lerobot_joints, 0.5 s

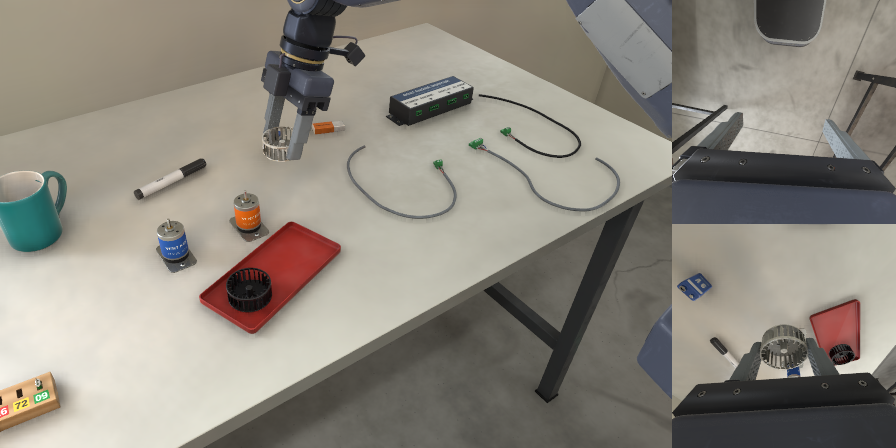R joints 72 37 -11 56 23 64 -82, 243 -768 918, 31 -3 -95, 11 99 0, 59. L joints -35 32 3 75 -17 86 41, 445 -3 1117, 0 0 -100, 0 100 0, 110. Torso joints 508. Camera 690 -163 1389, -52 -56 -65, -74 67 1
{"right_j1.pos": 71.5, "right_j2.pos": 36.6, "right_j3.pos": -11.3, "right_j4.pos": 56.0, "right_j5.pos": 22.6, "right_j6.pos": 64.3, "right_j7.pos": -81.8, "right_grip.pos": 54, "left_j1.pos": -35.0, "left_j2.pos": 32.4, "left_j3.pos": 2.8, "left_j4.pos": 74.5, "left_j5.pos": -17.3, "left_j6.pos": 85.9, "left_j7.pos": 40.8, "left_grip.pos": 100, "t1.pos": 507.9}

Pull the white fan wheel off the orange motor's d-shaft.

{"right_j1.pos": 79.6, "right_j2.pos": 49.5, "right_j3.pos": -5.0, "right_j4.pos": 44.0, "right_j5.pos": 18.9, "right_j6.pos": 73.7, "right_j7.pos": -114.5, "right_grip.pos": 39, "left_j1.pos": -35.0, "left_j2.pos": 32.4, "left_j3.pos": 2.8, "left_j4.pos": 74.5, "left_j5.pos": -17.3, "left_j6.pos": 85.9, "left_j7.pos": 40.7, "left_grip.pos": 100, "t1.pos": 508.0}
